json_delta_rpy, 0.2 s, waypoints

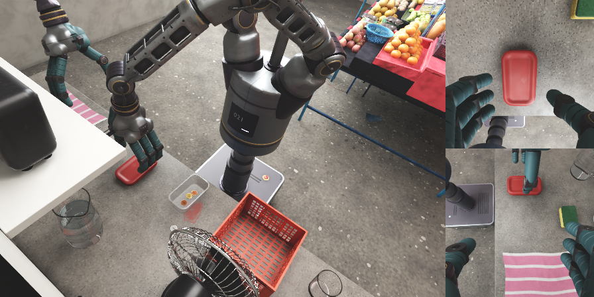R 602 -478 235, 3 47 -88, 100 -5 0, 184, tips 0 -108 232, 37 105 235, 0 105 235, -37 105 235. L 640 -201 107, -6 0 -100, 0 -100 0, 111, tips 0 71 232, 37 -68 235, 0 -68 235, -37 -68 235. Camera 1099 379 969, -61 -29 -74, -57 81 15

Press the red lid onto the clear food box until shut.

{"right": {"position": {"x": 0.0, "y": -0.1, "z": -0.1}, "thumb": {"thumb_x": 0.0, "thumb_y": -0.1, "thumb_z": 0.2}, "index": {"index_x": 0.0, "index_y": -0.2, "index_z": -0.7}, "middle": {"middle_x": 0.0, "middle_y": 0.1, "middle_z": -0.1}, "ring": {"ring_x": 0.0, "ring_y": 0.4, "ring_z": -0.1}}, "left": {"position": {"x": 1.7, "y": 1.0, "z": -37.3}, "rotation": {"roll": -0.1, "pitch": -0.1, "yaw": 0.0}, "grip": 0.54, "thumb": {"thumb_x": 0.0, "thumb_y": -2.5, "thumb_z": 0.0}, "index": {"index_x": 0.0, "index_y": 0.7, "index_z": 0.0}, "middle": {"middle_x": 0.0, "middle_y": 0.8, "middle_z": 0.0}, "ring": {"ring_x": 0.0, "ring_y": 0.6, "ring_z": 0.0}}}
